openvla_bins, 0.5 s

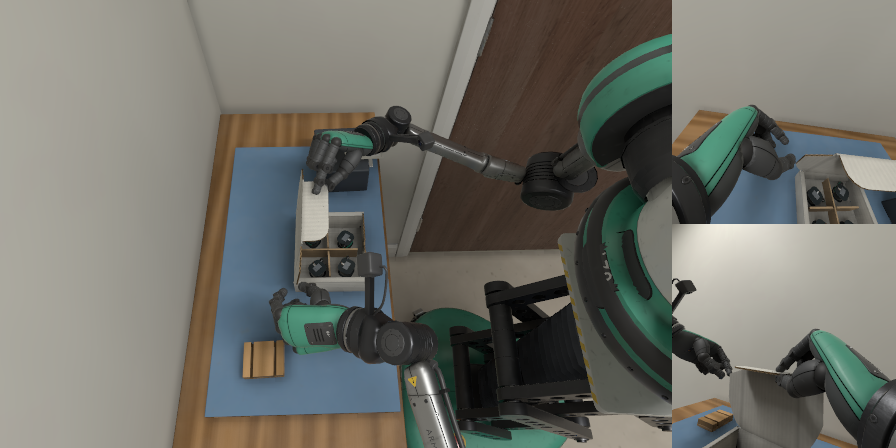R -29 -61 737, -49 86 -13, -54 -41 -74, 0, tips 13 39 124, 18 52 126, 7 45 63, -10 43 56, -22 42 51. L -66 104 671, -25 -27 93, 94 -28 17, 7, tips 15 -31 124, 15 -63 125, 7 -43 74, -10 -41 66, -22 -39 60. Base. Camera 799, 1 -50 -87

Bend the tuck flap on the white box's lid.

136 134 140 128 128 128 0 129 116 133 125 148 137 128 128 128 128 128 128 128 128 128 128 128 128 128 128 128 20 128 128 128 128 128 128 128 128 128 128 128 128 128 128 128 128 128 128
